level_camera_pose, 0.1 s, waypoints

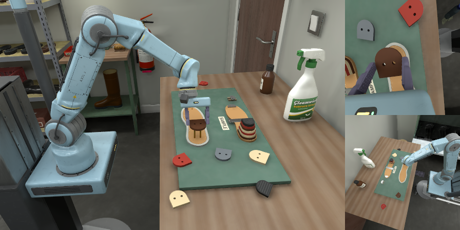R 40 490 743, 2 88 -48, -100 0 -4, 59. Base. Camera 584, -2 52 85, 100 4 0
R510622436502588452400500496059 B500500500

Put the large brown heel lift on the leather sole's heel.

R510624436502588452400500496050
